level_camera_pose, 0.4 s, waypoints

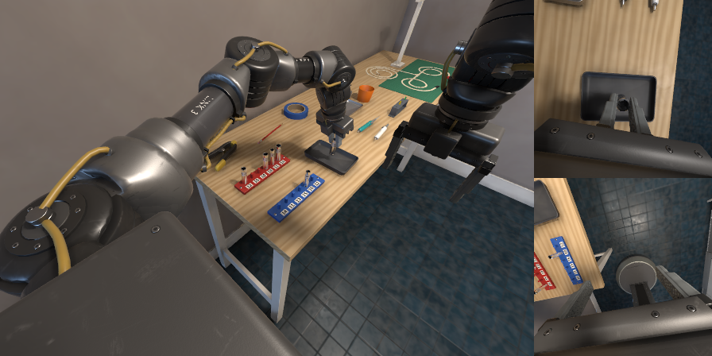R 279 305 304, 0 100 0, 72 0 -70, 110. L 234 488 660, 27 94 21, 62 0 -78, 20. Camera 572, 0 71 70, 100 0 0
R570576326500600500572500430110 L558622415527594521562500422020

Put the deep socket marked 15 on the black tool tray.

L558628415527594521562500422000
